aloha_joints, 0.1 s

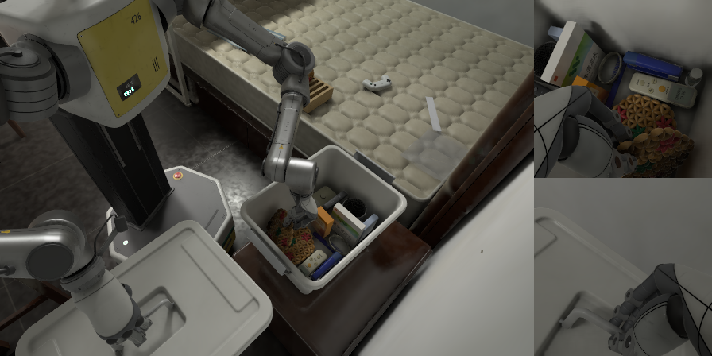R joints 76 110 -98 134 -135 54 -90, 413 -457 349, 0 0 -100, 89 -45 0, 3, tips 17 39 134, 26 58 135, 8 59 135, -11 47 60. L joints 61 23 -84 88 60 -75 111, 566 -23 131, -47 -27 -84, -73 -42 55, 3, tips 17 -41 134, 26 -60 136, 6 -61 134, -11 -44 65. Torso joints 621. Base. Camera 689 -494 993, -24 56 -79, 91 41 1
[1.060, 0.400, -1.474, 1.531, 1.044, -1.311, 1.938, 0.03, 0.017, -0.041, 0.134, 0.026, -0.060, 0.136, 0.006, -0.061, 0.134, -0.011, -0.044, 0.065, 1.324, 1.913, -1.714, 2.346, -2.355, 0.943, -1.579, 0.03, 0.017, 0.039, 0.134, 0.026, 0.058, 0.135, 0.008, 0.059, 0.135, -0.011, 0.047, 0.060, 0.621, 0.000, 0.000, 0.000]

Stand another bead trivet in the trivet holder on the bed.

[1.099, 0.426, -1.466, 1.617, 1.005, -1.392, 2.027, 0.00, 0.018, -0.058, 0.128, 0.024, -0.051, 0.132, 0.006, -0.054, 0.131, -0.011, -0.045, 0.062, 1.324, 1.915, -1.713, 2.347, -2.353, 0.943, -1.581, 0.00, 0.014, 0.058, 0.127, 0.023, 0.047, 0.131, 0.007, 0.051, 0.131, -0.011, 0.047, 0.060, 0.621, 0.000, 0.000, 0.000]
